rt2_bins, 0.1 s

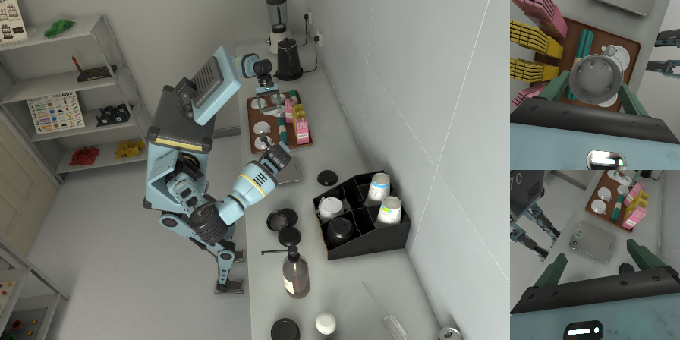R 412 -178 270, -13 76 -64, 77 48 42, 110. L 406 306 160, 6 -38 -92, -99 -13 -1, 88. Base. Camera 479 -1173 1165, -10 72 -69, 99 0 -15

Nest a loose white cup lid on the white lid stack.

0 131 135 130 142 145 120 0 134 110 139 121 116 108 52 128 128 128
